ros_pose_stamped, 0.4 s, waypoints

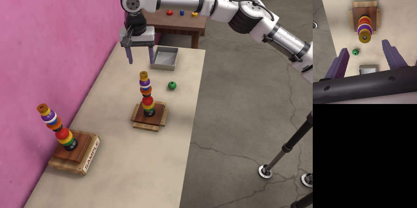R 880 -30 1093, 0 1 -100, 99 15 0, 65. Base. Camera 665 562 1612, 18 -60 -78, -98 -20 -7
pose: {position: {x: 0.8803, y: -0.0297, z: 1.0926}, orientation: {x: -0.651, y: -0.759, z: -0.004, w: 0.004}}
gripper: {position: 0.0645}
base: {forward: 0.0000, left: 0.0000, turn_left: 0.000}

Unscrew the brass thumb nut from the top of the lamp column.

pose: {position: {x: 0.8810, y: -0.0304, z: 1.0927}, orientation: {x: -0.861, y: -0.508, z: -0.005, w: 0.002}}
base: {forward: -0.0001, left: -0.0003, turn_left: 0.000}
